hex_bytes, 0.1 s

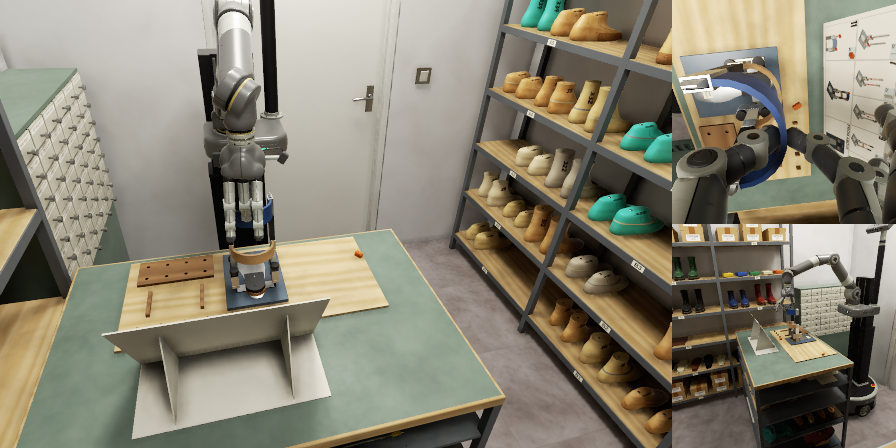R -192 544 873, 1 100 -5, 12 -5 -99, 1, tips 0 -14 175, 30 95 176, 0 10 178, -30 103 174. Base. Camera 858, 2 55 84, 100 -4 0

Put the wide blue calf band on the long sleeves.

7FC7FC807800800800FFF800800800800800800800800800800800800800800800
